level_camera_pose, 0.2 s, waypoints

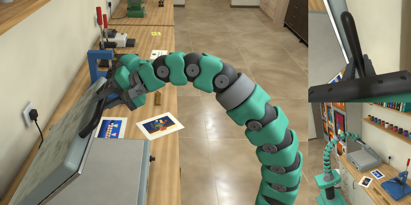R -152 429 619, -85 53 5, -53 -85 3, 22. Camera 863, 0 57 82, 100 0 0
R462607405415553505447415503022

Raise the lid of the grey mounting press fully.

R452600405412548505452412503012
